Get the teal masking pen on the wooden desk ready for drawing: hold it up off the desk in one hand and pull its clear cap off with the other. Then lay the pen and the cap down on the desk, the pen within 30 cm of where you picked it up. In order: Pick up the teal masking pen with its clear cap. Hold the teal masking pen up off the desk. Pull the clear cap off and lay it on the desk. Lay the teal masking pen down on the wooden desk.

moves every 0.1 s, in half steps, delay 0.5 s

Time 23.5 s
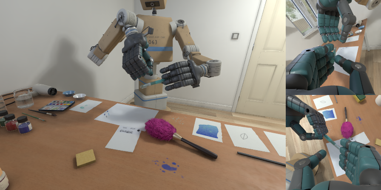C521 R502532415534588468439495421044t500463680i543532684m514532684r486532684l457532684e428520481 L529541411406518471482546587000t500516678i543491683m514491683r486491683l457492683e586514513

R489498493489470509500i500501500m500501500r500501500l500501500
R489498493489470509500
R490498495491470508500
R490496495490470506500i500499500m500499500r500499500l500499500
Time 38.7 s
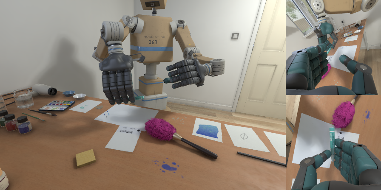C521 R477555385514597480490481402008t500479680i543513684m514513684r486513684l457513684e438517473 L535540413406518470482546587040t500535680i543469683m514469683r486469683l457469683e588517515

R437534509511516507500 L519492513
R457538511508512506500 L516492513
R478536511505506503500 L513492510
R492532509501502502500 L509494508
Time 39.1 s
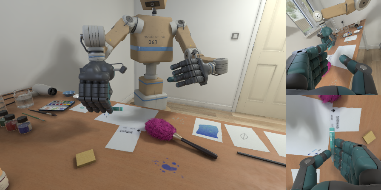C521 R456562379504599491475492403008t500479680i543513684m514513684r486513684l457513684e439510468 L540539414406518470481546587040t500535680i543469683m514469683r486469683l457469683e591519517

R499522508 L506494508
R501514507 L504494507
R501504507 L504494507
R501500507t500520492i500489495m500489495r500489495
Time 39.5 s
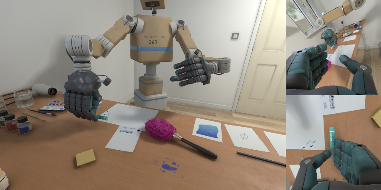C521 R444571380500600500464500407008t500479680i543513684m514513684r486513684l457513684e441505464 L544538416406518470482546587040t500535680i543469683m514469683r486469683l457469683e593520518

hold
hold
hold
hold
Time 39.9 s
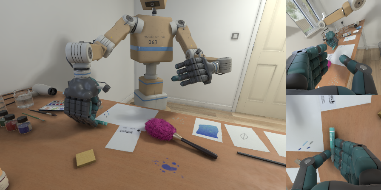C521 R443577380500600501464501407008t500479680i543513684m514513684r486513684l457513684e443505464 L545538416406518470482546587040t500535680i543469683m514469683r486469683l457469683e594520518

hold
R504494507
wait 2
R501494507
hold
Rt500510497i500494498m500494498r500494498l500495498
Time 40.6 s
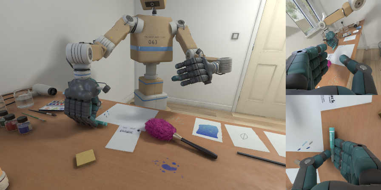C521 R443577380500600500464500407008t500479680i543513684m514513684r486513684l457513684e443506464 L545538416406518471482546587040t500535680i543469683m514469683r486469683l457469683e594520518

R498494507t500501500i500501500m500501500r500501500l500501500
Rt500499500
R498494507t500499500i500502500m500502500r500502500l500502500
R498494507t500498500i500502500m500502500r500502500l500502500
Rt500498500i500503500m500503500r500503500l500503500
R501488507t500491499i500511499m500511499r500512499l500511499
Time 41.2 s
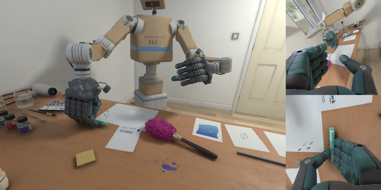C521 R443577380500600500464500407008t500479680i543513684m514513684r486513684l457513684e443506464 L545538416406518471482546587040t500535680i543469683m514469683r486469683l457469683e594520518

R501478507t500486499i500516499m500515499r500516499l500515499
R501462504497502503500t500482500i500518500m500518500r500518500l500518500
R503446503494502502500t500485500i500514500m500514500r500514500l500514500
R502432506490502503500t500491500
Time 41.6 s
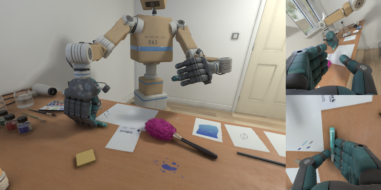C521 R442577381500600500464500407013t500477681i543516684m514516684r486516684l457516684e442506465 L545538416406518471482546587040t500535680i543469683m514469683r486469683l457469683e594520518

R502426514482504507500t500497500
R509428529479504510500t500499500
R520434546479502510500
R526442556481500508500
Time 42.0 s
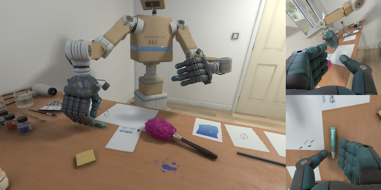C521 R442573381499600499464499407038t500466680i543530683m514530683r486530683l457530683e441506465 L545538416406518471482546587040t500535680i543469683m514469683r486469683l457469683e594520518

R530454564484498506500
R529466562488496505500
R520480546494496502500
R512488527497498500500
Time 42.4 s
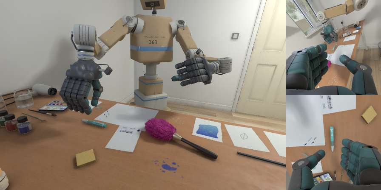C521 R443559383494599487462486408054t500458680i543539684m514539684r486539684l457539684e430509472 L545538416406518471482546587040t500535680i543469683m514469683r486469683l457469683e594520518

R505494512 L501496504
R502496506
hold
hold
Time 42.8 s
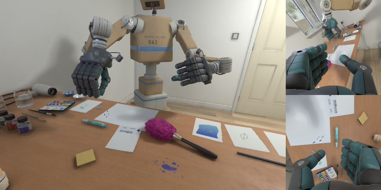C521 R449549395488596474465471411054t500458680i543539684m514539684r486539684l457539684e419513482 L545538416406518471482546587040t500535680i543469683m514469683r486469683l457469683e594520518

hold
R500496503
R498496501
hold
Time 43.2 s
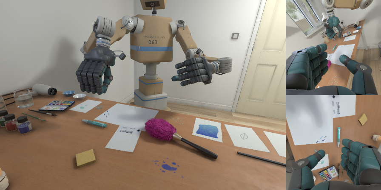C521 R451548399489595472466470411054t500458680i543539684m514539684r486539684l457539684e417513484 L545538416406518471482546587040t500535680i543469683m514469683r486469683l457469683e594520518

R498494501
hold
hold
hold
hold
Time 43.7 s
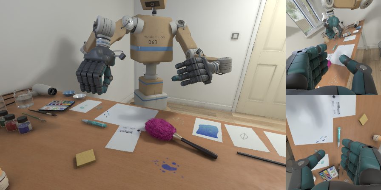C521 R450548398489596473466471411054t500458680i543539684m514539684r486539684l457539684e417513484 L545538416406518471482546587040t500535680i543469683m514469683r486469683l457469683e594520518

hold
hold
hold
hold
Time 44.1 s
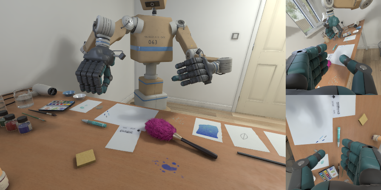C521 R450548398489596473466470411054t500458680i543539684m514539684r486539684l457539684e417513483 L545538416406518471482546587040t500535680i543469683m514469683r486469683l457469683e594520518

hold
hold
hold
hold
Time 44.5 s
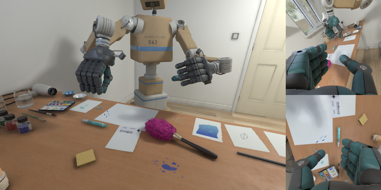C521 R450548398489596473466470411054t500458680i543539684m514539684r486539684l457539684e417513483 L545538416406518471482546587040t500535680i543469683m514469683r486469683l457469683e594520518

done
